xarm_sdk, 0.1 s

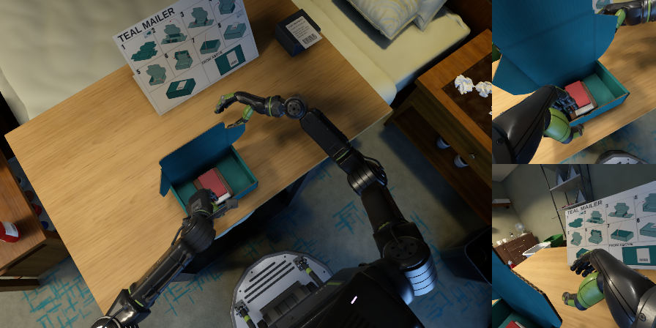R 642 -143 119, 10 84 -53, 98 2 21, 47, tips 15 16 124, 21 77 126, 4 77 125, -12 78 121, -27 81 109. L 434 28 94, -17 -32 -93, -98 6 16, 30, tips 15 -24 124, 21 -69 125, 4 -69 126, -13 -70 121, -27 -72 109. Base. Camera 225 81 1125, 25 -18 -95, -58 -81 1
right.set_servo_cartesian([642.0, -143.1, 119.5, 157.9, -55.3, 109.8])
right.set_gripper_position(412)
right.move_thumb(14.9, 15.8, 124.4)
right.move_index(21.0, 77.4, 125.8)
right.move_middle(4.5, 77.3, 125.4)
right.move_ring(-12.3, 78.4, 121.4)
right.move_little(-27.4, 80.6, 108.8)
left.set_servo_cartesian([434.4, 27.8, 94.1, 170.2, -19.3, -90.5])
left.set_gripper_position(265)
left.move_thumb(14.9, -24.3, 124.1)
left.move_index(21.0, -69.1, 125.3)
left.move_middle(4.1, -69.5, 125.6)
left.move_ring(-12.7, -70.1, 121.4)
left.move_little(-27.3, -72.1, 109.1)
base.move(0.0, 0.0, 0.0)

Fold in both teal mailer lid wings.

right.set_servo_cartesian([642.1, -143.3, 119.4, 158.0, -55.4, 109.7])
right.set_gripper_position(416)
right.move_thumb(15.4, 16.3, 124.4)
right.move_index(21.8, 77.9, 125.8)
right.move_middle(4.5, 77.4, 125.4)
right.move_ring(-12.3, 78.8, 121.5)
right.move_little(-27.4, 80.7, 108.8)
left.set_servo_cartesian([436.3, 25.4, 72.0, 170.1, -19.3, -91.5])
left.set_gripper_position(264)
left.move_thumb(14.8, -24.3, 123.8)
left.move_index(20.9, -69.9, 124.9)
left.move_middle(4.1, -70.0, 126.0)
left.move_little(-27.3, -71.9, 109.1)
